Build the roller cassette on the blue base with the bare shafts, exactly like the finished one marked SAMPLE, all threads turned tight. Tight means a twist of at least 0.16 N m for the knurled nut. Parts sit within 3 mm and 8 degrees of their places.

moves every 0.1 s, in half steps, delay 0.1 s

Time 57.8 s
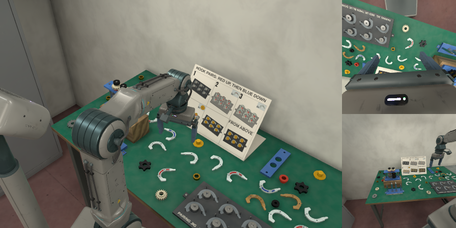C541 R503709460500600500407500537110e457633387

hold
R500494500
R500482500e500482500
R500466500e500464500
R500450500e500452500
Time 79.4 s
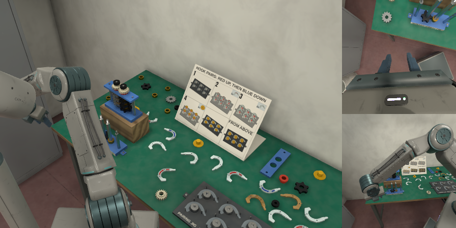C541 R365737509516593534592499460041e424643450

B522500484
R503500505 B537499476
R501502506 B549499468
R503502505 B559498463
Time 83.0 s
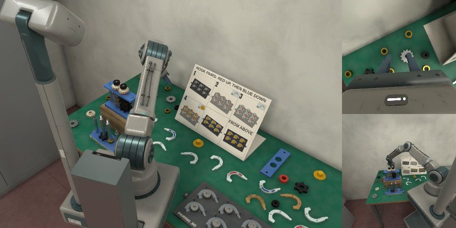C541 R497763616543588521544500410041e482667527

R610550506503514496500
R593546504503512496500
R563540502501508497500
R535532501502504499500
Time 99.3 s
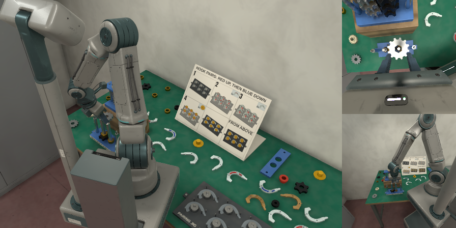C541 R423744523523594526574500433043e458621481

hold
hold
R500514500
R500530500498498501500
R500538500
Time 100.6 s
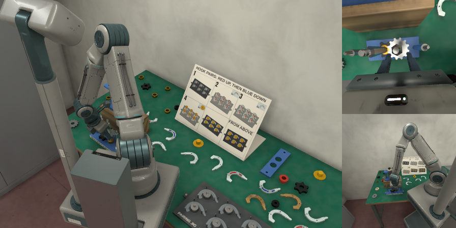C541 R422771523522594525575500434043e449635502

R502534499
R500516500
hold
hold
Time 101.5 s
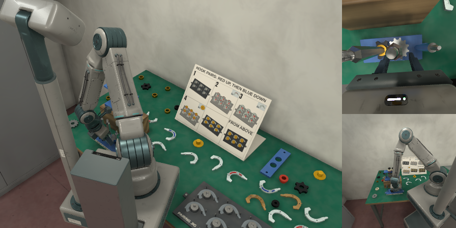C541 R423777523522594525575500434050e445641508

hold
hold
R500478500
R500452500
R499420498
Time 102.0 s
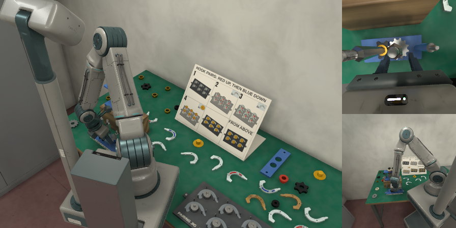C541 R423775523522594525575500434050e446640507

R499400498
R498386501
R497384504
R486388517502500499500
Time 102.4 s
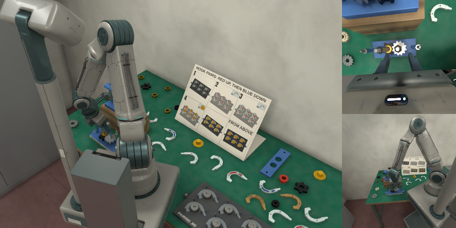C541 R422755523522594525575500434050e454628492

R468398533
R444424560503500496500
R428454581503500496493
R427488599504500495500
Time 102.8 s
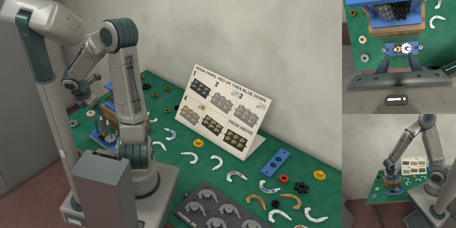C541 R415736531523593527575500434047e458621481

R436512608505500497500
R459532616507500496500
R475544621507500496500
R494554622506500494500e479574582
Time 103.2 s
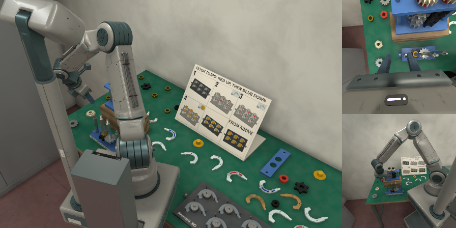C541 R404740555526592530575500434043e450635502

R504560619507498496500
R516564617507498496500
R518564616507498496500
R521566614507500496500
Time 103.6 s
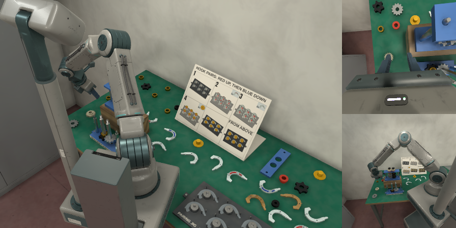C541 R405751575529590533575500434043e448646513

R521566614505500497500
R521566614505498497500
R521566614507498496500
R518562604507498496500
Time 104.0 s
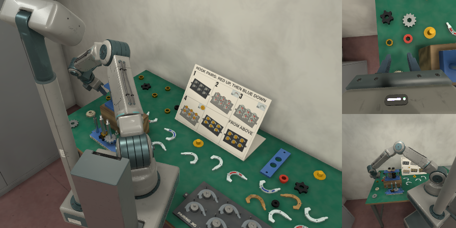C541 R409763598531588535575500434043e445663524

R516556587
R511546558504500500500
R507538533504500500500
R502522512
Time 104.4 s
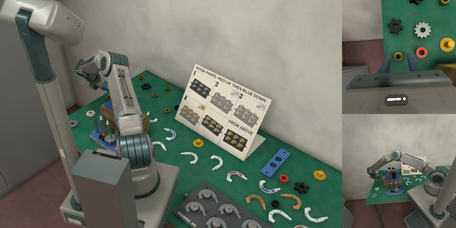C541 R412774613532587537575500434043e442680530

R500508504502498499500
hold
hold
R500514500e505512504
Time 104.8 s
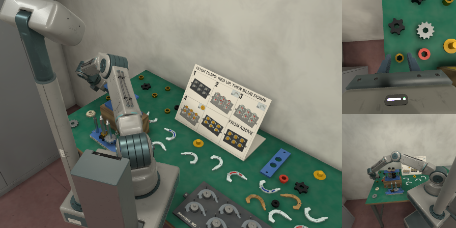C541 R412776614533587538576500435043e441683531

R503528501
R503540501
R501540502
R502534499
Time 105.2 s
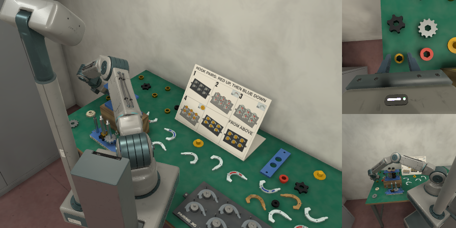C541 R412781614533587538576500435043e441686532

R502526499500498500500
R500514500
hold
hold
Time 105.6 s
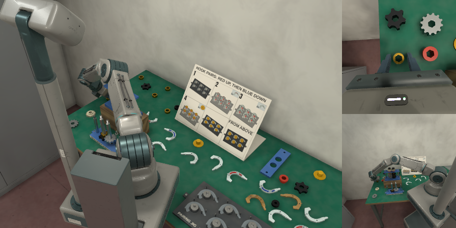C541 R412786614532587538576500435043e441690533

R502498499500500500460
R502500499500500500460
R500500500500500500466
hold
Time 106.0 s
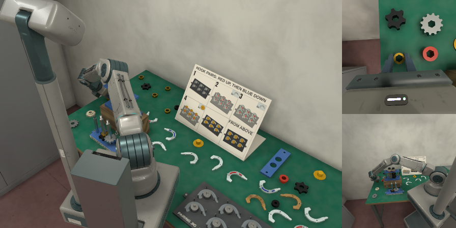C541 R412786614532587538576500435029e441690533

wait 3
R499478498
R497454490
R490426465
R483418432
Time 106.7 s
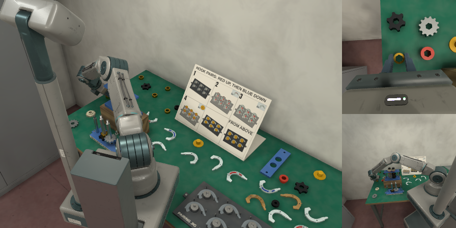C541 R412780613532587538576500435029e441686532

R477412408500502500500
R475416400e507398455
R475418395e506406453
R478420393e506412449
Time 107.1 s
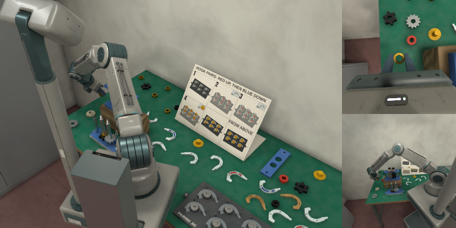C541 R407764595532586539576501435029e442666525

R485422390499502498500
R497430386
R511440382
R524450377497502499500
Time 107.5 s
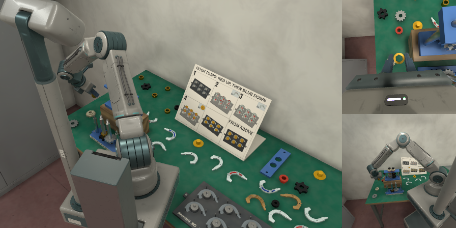C541 R405749574533586539576501435029e444648513

R537462377497504499500
R550472379
R563484381
R572492385
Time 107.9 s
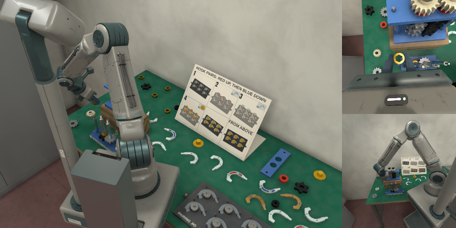C541 R412742550533586538575500434029e448633498

R569500396
R559506413499502498500
R542514438
R524518464
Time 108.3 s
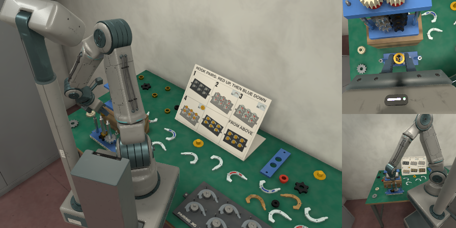C541 R425742530534586538575500433029e453623483

R510514485
R503508496
hold
hold
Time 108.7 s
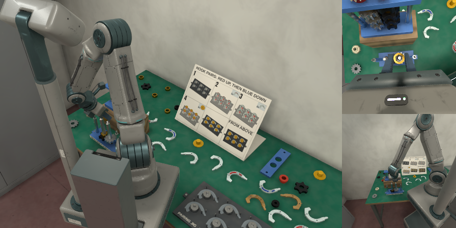C541 R427744527534586537574500433029e453622482

hold
R501514502499500503500
R503528501e498514530
R503536501e493518538
R500536500e490520535
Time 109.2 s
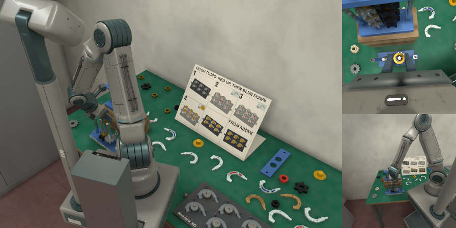C541 R427748527533587537574500433029e453623484

R500542500
R500550500
R500564500
R499576498
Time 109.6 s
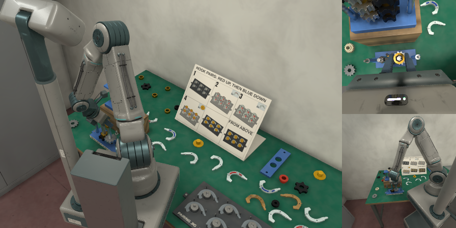C541 R427757527533587537574500433029e450628492

R500576500
R500564500
R502546499
R499530498
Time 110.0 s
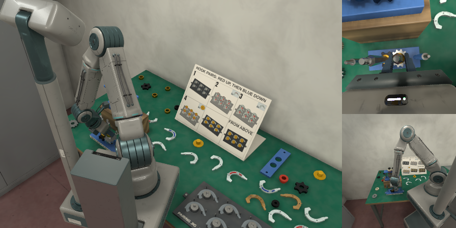C541 R427771527533587537574500433029e443638504

R499516498
hold
R500500500
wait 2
R500500500500500500510
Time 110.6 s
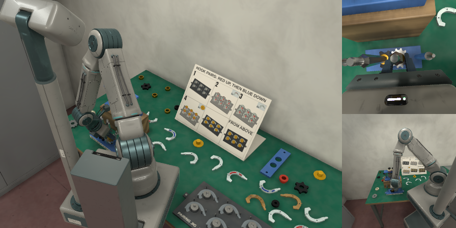C541 R427774527533587537574500433029e441642507

R500500500500500500507
hold
hold
hold
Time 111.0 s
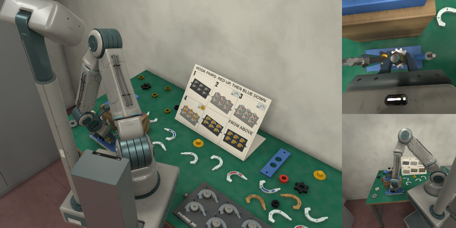C541 R427774527533587537574500433036e441642507

hold
R502476499
R502448499
R500412500
R500392500
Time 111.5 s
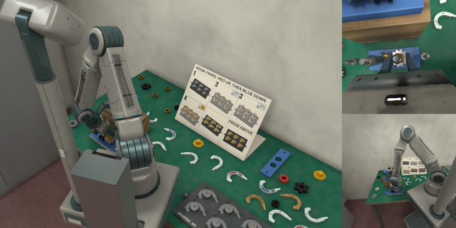C541 R427768527533587537574500433036e443638503

R501380502
R509380500500502500500
R528384501500506500500
R551392502498510501500
